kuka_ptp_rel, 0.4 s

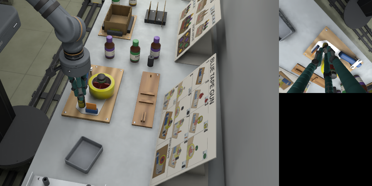R joints 48 -38 31 103 -14 54 -109, 533 -178 83, 1 1 -100, -100 9 -1, 17. Torso joints 746. Camera 816 -859 899, -6 67 -74, 99 15 6

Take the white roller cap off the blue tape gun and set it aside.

PTP_REL {A1 -0.39, A2 0.35, A3 -2.01, A4 -0.39, A5 -0.87, A6 2.84, A7 0.24}
GRIP(0.0)
